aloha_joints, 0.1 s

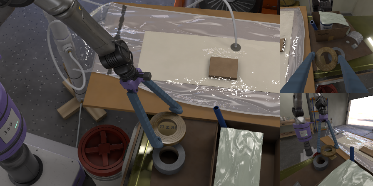R joints -22 36 119 -91 15 -61, 782 184 142, 48 -9 -87, -16 -99 1, 143. Torso joints 207. Camera 1033 -527 1658, -23 46 -85, 94 34 -7
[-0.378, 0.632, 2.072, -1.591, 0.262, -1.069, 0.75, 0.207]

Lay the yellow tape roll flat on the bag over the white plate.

[-0.440, 0.630, 2.075, -1.607, 0.245, -1.063, 0.72, 0.207]
